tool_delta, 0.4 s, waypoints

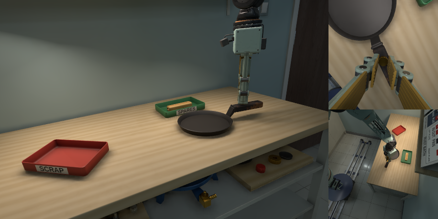R 281 229 702, 0 100 0, 29 0 96, 22. Camera 1115, -3 34 94, 100 8 0

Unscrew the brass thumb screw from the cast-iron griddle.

R500500500500500424490
